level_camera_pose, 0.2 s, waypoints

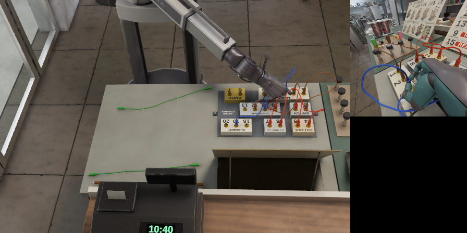R 349 1428 1332, 50 73 46, 58 11 -81, 0, tips 18 39 104, 19 61 104, 7 33 70, -8 29 64, -17 31 56. Base. Camera 1484, -7 76 64, 100 9 0
R587857583550573546558511419000t500500500i500500500m500500500r500500500l500500500 B500500500

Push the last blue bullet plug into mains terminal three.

R587857583550573546558511419001t501505498i501496498r499500499l501500501
